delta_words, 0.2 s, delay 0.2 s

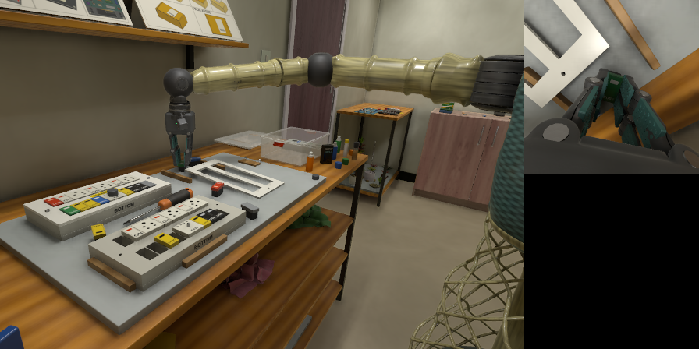R -238 301 953, 1 100 0, -100 1 -1, 19. Base. Camera 1138, 2 34 94, 100 -5 0

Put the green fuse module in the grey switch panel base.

R right 1 up 29 near 7 cw 3 close 10 B500500500
